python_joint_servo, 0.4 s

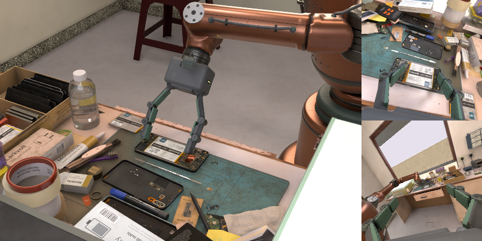R joints 47 44 8 104 -63 73 -30, 572 -129 1073, 14 99 -7, 98 -15 -15, 138. L joints 54 90 -40 95 -128 83 86, 649 626 792, 31 60 -74, 89 -45 1, 100. Torso joints 193. Camera 580 1456 1419, 4 -82 -57, -100 -4 -1
right.servo_j([0.816, 0.762, 0.139, 1.821, -1.107, 1.280, -0.519])
right.gripper.move(0.138)
left.servo_j([0.948, 1.578, -0.697, 1.653, -2.241, 1.456, 1.499])
left.gripper.move(0.100)
torso.move(0.193)

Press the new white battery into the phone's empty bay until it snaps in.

left.servo_j([1.002, 1.631, -0.655, 1.677, -2.179, 1.528, 1.448])
